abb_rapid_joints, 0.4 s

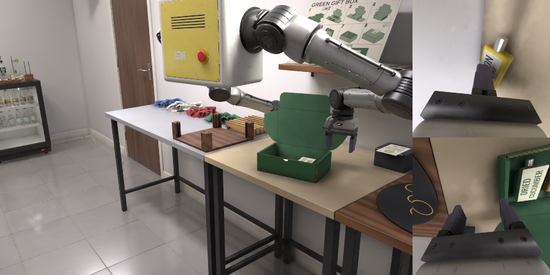R joints 30 62 -63 125 53 -82 48, 339 -293 130, 0 0 -100, -19 98 0, 68. L joints 47 12 -62 41 24 -21 122, 726 138 43, 74 -19 -64, -62 16 -77, 0. Torso joints 476. Base. Camera -805 -851 540, 64 71 -29, 73 -68 -4
T_ROB_R: MoveAbsJ [29.8,62.1,-62.7,124.7,53.3,-82.0,47.8], vmax, fine, tool0;
T_ROB_R: g_MoveTo 68.1;
T_ROB_L: MoveAbsJ [46.9,11.7,-62.2,41.1,23.9,-21.3,121.9], vmax, fine, tool0;
T_ROB_L: g_MoveTo 0.0;
Set_torso [476.3];
Set_base [0.0,0.0,0.0];

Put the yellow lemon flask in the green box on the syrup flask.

T_ROB_R: MoveAbsJ [29.8,62.1,-62.7,124.8,53.3,-82.0,47.8], vmax, fine, tool0;
T_ROB_L: MoveAbsJ [46.9,10.4,-62.4,37.9,24.4,-19.2,121.1], vmax, fine, tool0;
T_ROB_L: g_MoveTo 0.4;
Set_base [0.0,0.3,0.0];
